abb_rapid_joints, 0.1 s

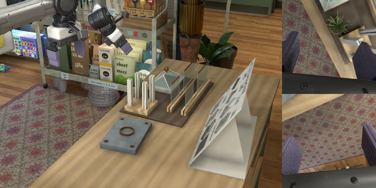R joints 102 8 -86 82 -79 97 -104, 516 50 390, 0 0 -100, 0 -100 0, 94. L joints -13 110 -9 135 55 -78 -55, 359 499 247, 24 53 -81, 92 -40 0, 84. Torso joints 596. Base. Camera 1369 -676 840, -54 70 -47, 79 61 -1
T_ROB_R: MoveAbsJ [102.3,7.9,-86.1,82.5,-78.6,97.0,-104.2], vmax, fine, tool0;
T_ROB_R: g_MoveTo 94.0;
T_ROB_L: MoveAbsJ [-12.9,110.3,-8.9,134.7,55.3,-77.7,-55.3], vmax, fine, tool0;
T_ROB_L: g_MoveTo 84.0;
Set_torso [596.4];
Set_base [0.0,0.0,0.0];

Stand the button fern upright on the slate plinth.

T_ROB_L: MoveAbsJ [-4.5,111.9,-25.9,135.9,36.4,-64.3,-62.1], vmax, fine, tool0;
Set_base [0.0,-0.2,0.0];
